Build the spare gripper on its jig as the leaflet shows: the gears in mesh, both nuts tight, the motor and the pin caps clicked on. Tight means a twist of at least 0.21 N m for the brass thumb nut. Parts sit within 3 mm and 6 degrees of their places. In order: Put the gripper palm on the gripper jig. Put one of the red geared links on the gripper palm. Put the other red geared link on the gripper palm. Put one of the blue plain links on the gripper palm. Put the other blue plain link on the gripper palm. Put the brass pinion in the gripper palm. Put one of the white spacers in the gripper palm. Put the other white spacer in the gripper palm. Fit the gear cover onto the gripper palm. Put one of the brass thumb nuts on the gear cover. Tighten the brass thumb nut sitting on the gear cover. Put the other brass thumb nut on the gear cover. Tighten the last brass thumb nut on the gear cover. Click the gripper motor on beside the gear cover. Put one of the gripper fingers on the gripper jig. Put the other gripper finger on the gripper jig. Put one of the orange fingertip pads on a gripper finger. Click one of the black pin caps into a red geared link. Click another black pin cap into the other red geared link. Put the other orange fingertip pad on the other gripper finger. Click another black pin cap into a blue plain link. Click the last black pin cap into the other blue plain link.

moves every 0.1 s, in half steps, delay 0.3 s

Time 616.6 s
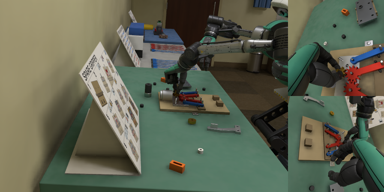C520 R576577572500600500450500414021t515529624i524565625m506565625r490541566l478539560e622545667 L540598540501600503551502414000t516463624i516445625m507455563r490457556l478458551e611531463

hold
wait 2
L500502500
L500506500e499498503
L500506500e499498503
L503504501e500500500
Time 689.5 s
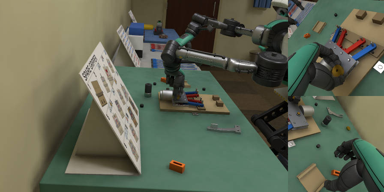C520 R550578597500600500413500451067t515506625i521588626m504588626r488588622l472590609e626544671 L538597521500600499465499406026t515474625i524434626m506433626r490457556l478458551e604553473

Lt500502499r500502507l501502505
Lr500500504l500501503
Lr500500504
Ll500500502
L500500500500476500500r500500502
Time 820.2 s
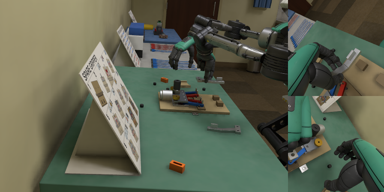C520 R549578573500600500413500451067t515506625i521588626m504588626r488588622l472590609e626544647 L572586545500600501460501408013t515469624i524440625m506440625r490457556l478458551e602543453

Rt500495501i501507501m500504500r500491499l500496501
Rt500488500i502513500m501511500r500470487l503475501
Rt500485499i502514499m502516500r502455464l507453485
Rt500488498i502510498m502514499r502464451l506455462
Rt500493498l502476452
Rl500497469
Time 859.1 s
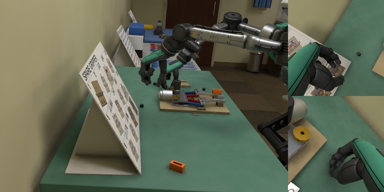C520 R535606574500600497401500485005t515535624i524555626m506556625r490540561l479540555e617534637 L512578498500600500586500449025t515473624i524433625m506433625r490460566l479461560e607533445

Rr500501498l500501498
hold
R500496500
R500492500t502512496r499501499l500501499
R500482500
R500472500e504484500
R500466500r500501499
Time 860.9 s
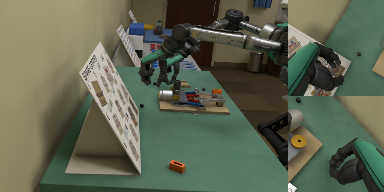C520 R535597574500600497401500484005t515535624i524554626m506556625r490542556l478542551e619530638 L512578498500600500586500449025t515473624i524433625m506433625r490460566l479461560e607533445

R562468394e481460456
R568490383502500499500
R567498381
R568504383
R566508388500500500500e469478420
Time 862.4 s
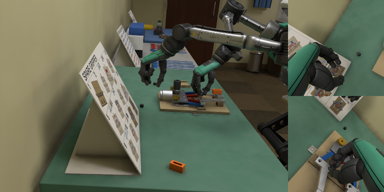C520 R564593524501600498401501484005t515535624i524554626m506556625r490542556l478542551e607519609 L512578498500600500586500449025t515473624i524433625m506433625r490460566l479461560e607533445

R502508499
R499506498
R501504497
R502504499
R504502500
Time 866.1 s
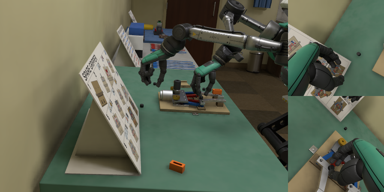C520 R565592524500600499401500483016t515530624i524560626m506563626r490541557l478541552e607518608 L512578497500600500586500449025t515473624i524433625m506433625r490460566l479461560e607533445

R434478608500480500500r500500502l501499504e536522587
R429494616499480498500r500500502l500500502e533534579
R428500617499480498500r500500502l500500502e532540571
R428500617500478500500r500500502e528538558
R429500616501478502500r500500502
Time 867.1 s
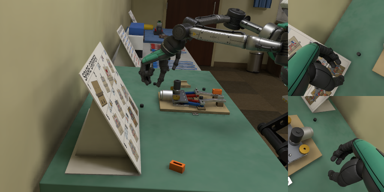C520 R533581575500600498412499452021t515529624i524565625m506565625r490540566l479539559e621528639 L512578498500600500586500449025t515473624i524433625m506433625r490460566l479461560e607533445

R471568545501486502500
R488564522501490502500
R497548508501494502500
R502524499501496502500
hold
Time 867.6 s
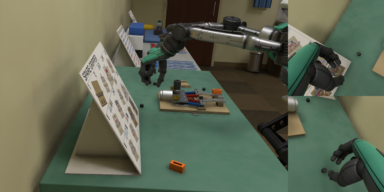C520 R520593595501600498421499439021t515529624i524565625m506565625r490540566l479539560e617539638 L512578498500600500586500449025t515473624i524433625m506433625r490460566l479461560e607533445

hold
R500500500
R500502500t500497500i500502500m500502500
R500512500
R499522498
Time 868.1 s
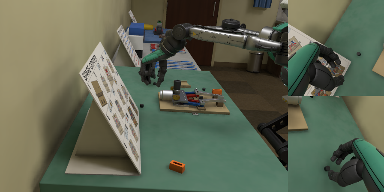C520 R520597595500600498422499437021t515529624i524565625m506565625r490540566l479539560e617542638 L512578498500600500586500449025t515473624i524433625m506433625r490460566l479461560e607533445

R497532499
R499534498
R500530500
R502520499
R500508500
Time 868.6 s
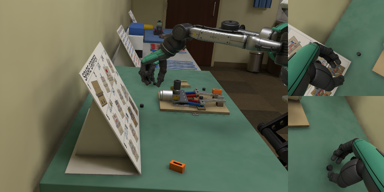C520 R520602595500600498422499437026t515526624i524567625m506567625r490540566l479539560e616544638 L512578498500600500586500449025t515473624i524433625m506433625r490460566l479461560e607533445

R500502500
hold
hold
Rt500503500i500498500m500498500
Rt500505500i500496500m500496500
Ri500496500
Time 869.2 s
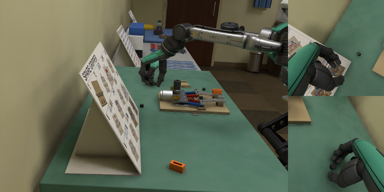C520 R520606595500600498422499437026t515526624i524567625m506567625r490540566l479539559e616546638 L512578498500600500586500449025t515473624i524433625m506433625r490460566l479461560e607533445

Rt500504500i500496500m500496500
Rt500503500i500496500m500496500
Rt500503500i500496500m500496500
Rt500504500i500495500m500496500
Ri500495500m500496500
Rt500499500i500495500m500498500
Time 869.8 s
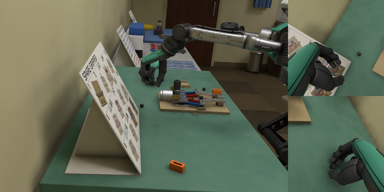C520 R520606595500600498422499437013t515532624i524561625m506561625r490540566l479539560e616546638 L512578498500600500586500449025t515473624i524433625m506433625r490460566l479461560e607533445

Rt500501500i500499500m500499500
Rt500507498i499499499m500498499r500500499l500500499
Rt501513496i499498498m500496498r500500497l500500497
Rt501510497m500497498l501500497
Ri499495499m500496498r500500497
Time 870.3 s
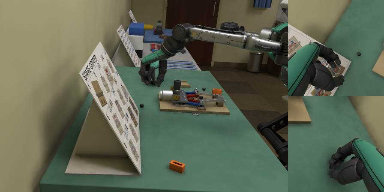C520 R520606595500600498422499437009t515533625i524556626m506558625r490540566l479539559e616546638 L512578498500600500586500449025t515473624i524433625m506433625r490460566l479461560e607533445

Rm499495498r500500497l501501498
Rt501508498l500500498
R502498499i499495498r500500497l500500498
R502494499t501509497r500500497l500500498
R500488500t501510497l500501498e502488499
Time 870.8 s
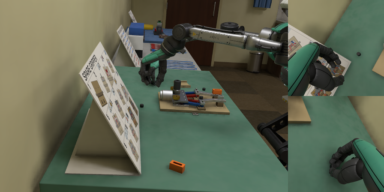C520 R520606595500600498422499437006t515536624i524556626m506558625r490540562l479540556e616546638 L512578498500600500586500449025t515473624i524433625m506433625r490460566l479461560e607533445

R500476500r500501498l500501498
R500466500
R503468501r500501498l500501498
R500472500i499495498r499501499
R500482500m500495498l500501499
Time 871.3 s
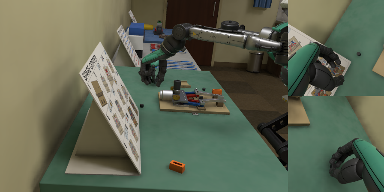C520 R520603595500600498422499437006t515536624i524556625m506557625r490540558l479541552e616544638 L512578498500600500586500449025t515473624i524433625m506433625r490460566l479461560e607533445

R500494500499500498500t502510497r500502499
hold
Rt502511497i498494498
R502496499
R508486492r499501500
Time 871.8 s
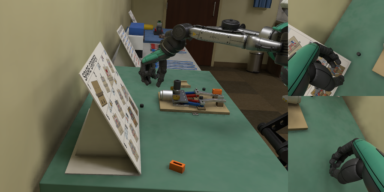C520 R520598595500600498422499437006t515536624i524556625m506557625r490542556l478542551e616542638 L512578498500600500586500449025t515473624i524433625m506433625r490460566l479461560e607533445

R518474480t501511496
R541476457
R562482435e524474520
R577488416e525468518
R585490408
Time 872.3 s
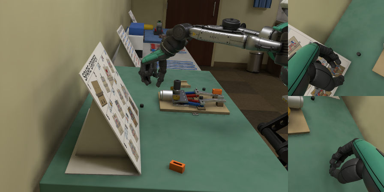C520 R522595592500600498422499437005t515536624i523556625m506557625r490543556l478542551e617541638 L512578498500600500586500449025t515473624i524433625m506433625r490460566l479461560e607533445

R588490405
R588494405
R585492404499500498500
R583492409e489476485
R573494420e490474482
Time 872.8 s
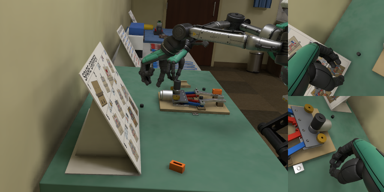C520 R543592569500600498422499437005t515536624i523556625m506557625r490543556l478542551e623534642 L513578497501600500586500449025t515473624i524433625m506433625r490460566l479461560e607533445

R561496433e487478479
R542506454e487492484
R525508472e492496490
R512508488e496498495
hold
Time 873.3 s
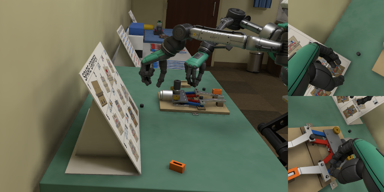C520 R562591548501600498422499437005t515536624i523556625m506557625r490543556l478542551e621529639 L513578497501600500586500449025t515473624i524433625m506433625r490460566l479461560e607533445

hold
hold
R502504499497500499500
R503508497
R501510497
R499508498
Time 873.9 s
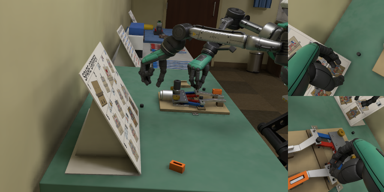C520 R564592546501600498422500437005t515536624i523556625m506557625r490543556l478542551e619528637 L512578498500600500586500449025t515473624i524433625m506433625r490460566l479461560e607533445

hold
R502502499
R504500500
R504502500
R501502502
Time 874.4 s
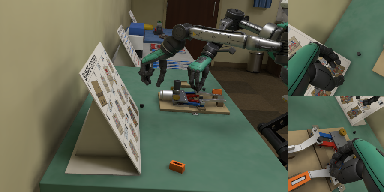C520 R565594545502600497422499437005t515536624i523556625m506557625r490543556l478542551e619529637 L512578498500600500586500449025t515473624i524433625m506433625r490460566l479461560e607533445

R499502503
R498500501m500494497
R497500499
R499504498
R502508499
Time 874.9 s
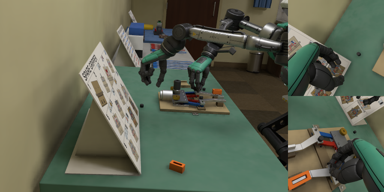C520 R565595546502600497422499437005t515536624i523556625m506557625r490543556l478542551e619529637 L512578498500600500586500449025t515473624i524433625m506433625r490460566l479461560e607533445

R503510501
R503508501
hold
R502506499
hold
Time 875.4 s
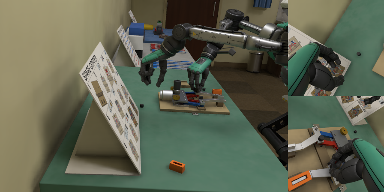C520 R565596546501600497422499437005t515536624i523556625m506557625r490543556l478542551e619530637 L512578498500600500586500449025t515473624i524433625m506433625r490460566l479461560e607533445

hold
R500502500
R500498500
R500494500
R502490499
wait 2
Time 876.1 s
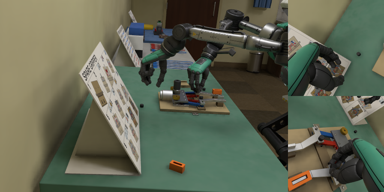C520 R565596546502600497422499437006t515536624i523556625m506557624r490543556l478542551e619530637 L512578498500600500586500449025t515473624i524433625m506433625r490460566l479461560e607533445

hold
hold
R501502502t501506499i499497499m500497499 L504494488500492500500t500503500i500497500m500497500
R501506502t500499500i500499500m500499500 L507490471500484500500
Ri500501500m500501500 L512498441500468500500i500498500
R502500499t500499500i500502500m500502500 L515512416500456500500
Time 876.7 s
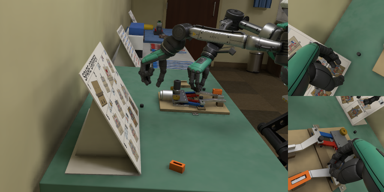C520 R565595545502600497422499437006t515536624i523556625m506557625r490543556l478542551e619530637 L512578497501600500586500449025t515473624i524433625m506433625r490460566l479461560e607533445

R502496499t500499500i500503500m500503500 L519520395500444500500
R500488500t500498500i500503500m500503500 L521522385500438500500e543488447
R495472504500498500500t500495500i500506500m500505500r500498503l500499503 L522524380500436500500
R486460514500492500500t501496500r500499503 L522524380500436500500
R463454537503484501500r500498506l501498506 L522526380499434498500
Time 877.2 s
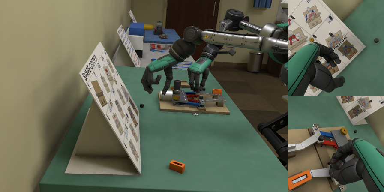C520 R565596546502600497422499437011t514533624i523559625m506560625r490543556l478542551e619530637 L516580477500600500599500484031t515476624i524430625m506430625r490460566l479461560e614531435

R439452560503476501500l500499503 L522526380499434498500
R421452576503470501500r500500504l500500503e505510511 L521526379499434498500e521502483
R417454582503468501500r500500502l500500502 L521526379497436499500e515498489
R423458575503470501500r500500502 L520524383497436499500
R437470563503476501500 L520526388499438498500
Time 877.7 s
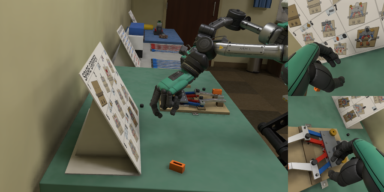C520 R555585555501600498431500427020t515529624i523564625m506564625r490541562l478540556e622530640 L522586446500600501591500542031t515476624i524430625m506430625r490460566l479461560e623531425

R455482543501482502500r500500502l501500501 L516524402500446500500
R474500526501488502500 L514524420500456500500
R489504511r500499501 L510526450499470498500
Rl500499501 L505526476499482498500
L501516493
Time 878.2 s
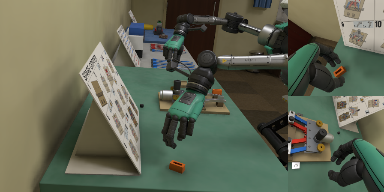C520 R539577571500600499449500414020t515529624i523564625m506565625r490541565l478540559e619533639 L527593418499600501557500582031t515476624i524430625m506430625r490460566l479461560e626533422

L501506497
hold
hold
L500520500498502501500
L501538497498506501500
L500544496
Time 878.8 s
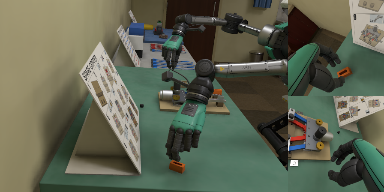C520 R538578572500600500450500414020t515529624i523564625m506565625r490540566l478539560e618534638 L528598412500600500547500588031t515476624i524430625m506430625r490460566l479461560e624536423

L501534497
L500520500
hold
hold
hold
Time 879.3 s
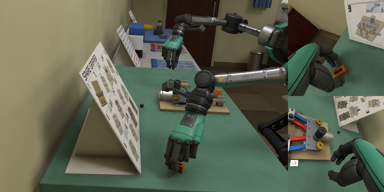C520 R538578572500600500449500414020t515529624i523564625m506565625r490540566l478539560e618534638 L528605412500600499549500587031t515476624i524430625m506430625r490460566l479461560e624539423

Lt500497500i500502500m500502500
Lt500494500i500504500m500504500
Li500504500m500504500
Lt500495500i500504500m500504500
Lt500496500i500504500m500504500
Lt500496500i500504500m500504500
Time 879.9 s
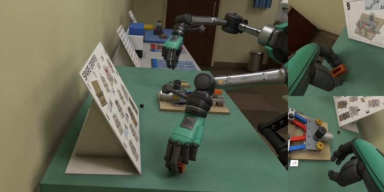C520 R538578572500600500449500414020t515529624i523564625m506565625r490540566l478539560e618534638 L528606412500600499549501587024t515472624i524433625m506433625r490460566l479461560e624539423

Lt500496500i500504500m500504500
Lt500501500i500505500m500505500
Lt500496498i499501499m500501499
Lt501490497i499502499m500502499r500500497l501499498
Lt501484495i499503498m500503498
Lt501487497i499505499m500505498r500500497l501500497
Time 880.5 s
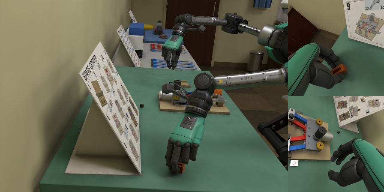C520 R538578572500600500449500414020t515529624i523564625m506565625r490540566l478539560e618534638 L528606412500600499549501587015t515469625i524438626m506438626r490460566l479461560e624539423

Li499506498r500500497l500500497
Lm499506497r500500497
Lr500500497l500500498
Lr500500497l501499498
hold
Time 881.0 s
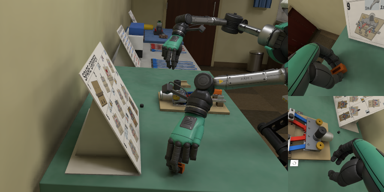C520 R538578572500600500449500414020t515529624i523564625m506565625r490540566l478539560e618534638 L528606412500600499549501587014t515466624i523437625m507438625r490460562l479461556e624539423

Lt501488496m500505498r500499497l500499498
hold
L502494499
L503488501r499499499l500499498
L501476502
L500468500
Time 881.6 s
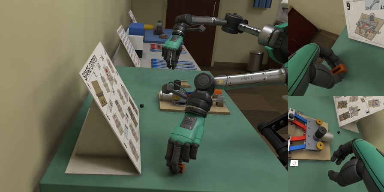C520 R538578572500600500449500414020t515529624i523564625m506565625r490540566l478539560e618534638 L528606412500600499549501587013t515467624i523438625m506438625r490459557l479459553e624539423

L500466500r500498499
L502472499
L500484500
L500494500
hold
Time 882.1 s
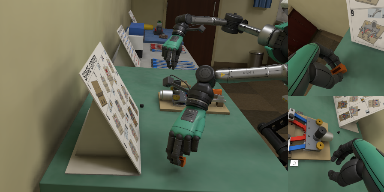C520 R538578572500600500449500414020t515529624i523564625m506565625r490540566l478539560e618534638 L528600412500600499549501587013t515467624i523438625m506438625r490458556l478458551e624537422

hold
L501480502500508500500
L504458505500518500500
R501498502 L514444524500532500500
L526444548500546500500
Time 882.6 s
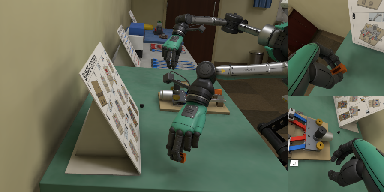C520 R538578572500600500449500414020t515529624i523564625m506565625r490540566l478539560e618534638 L528598412500600499550500587013t515467624i523438625m506438625r490457556l478458551e625537422

L539456577500558500500
L548476595500564500500
L554492603499568498500
L555498605499568498500t500489496e545512479
L554500608501568497500e537508485
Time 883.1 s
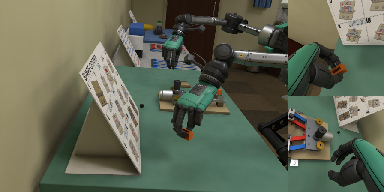C520 R538578572500600500449500414020t515529624i523564625m506565625r490540566l478539560e618534638 L534586424500600499578501562013t515467624i523438625m506438625r490457556l478458551e634535416

L555500607501568497500e530506488
L555502607501568497500
L554500608502568499500
L554502608502566499500
L554502608501566497500
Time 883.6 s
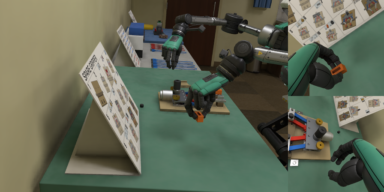C520 R538578572500600500449500414020t515529624i523564625m506565625r490540566l478539560e618534638 L548585452500600498600500505013t515467624i523438625m506438625r490457556l478458551e645538410

L554500608501568497500
Re500498500 L554500608503568497500e477484512
L555502607503568497500
L555500607501568497500
L554502608501568497500
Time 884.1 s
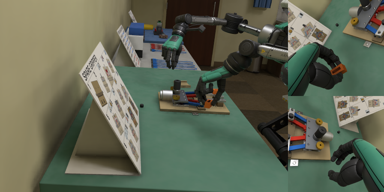C520 R538578572500600500449500414020t515529624i523564625m506565625r490540566l478539560e618534638 L562585480500600498585499448013t515467624i523438625m506438625r490457556l478458551e645539410

R500500500 L554500608501568497500e441484535
L553502606501566497500e436480544
L551504602501562497500
L544508590503556497500
L536514572503546497500
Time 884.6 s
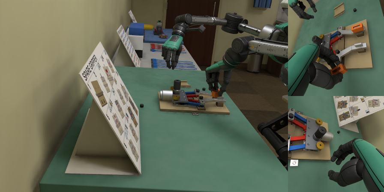C520 R538578572500600500449500414020t515529624i523564625m506565625r490540566l478539560e618534638 L576585507500600498539498408013t515467624i523438625m506438625r490457556l478458551e634534416

L521522545502532499500
L512526523502520499500
L506518508502510499500
hold
hold
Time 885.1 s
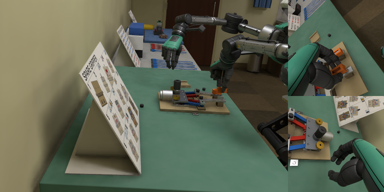C520 R538578572500600500449500414020t515529624i523564625m506565625r490540566l478539560e618534638 L585589526500600498499498400013t515467624i523438625m506438625r490457556l478458551e619533428

hold
L498504501503498497500
L497510499503496492500
L497514499
L500514500e497500503
Le500498500
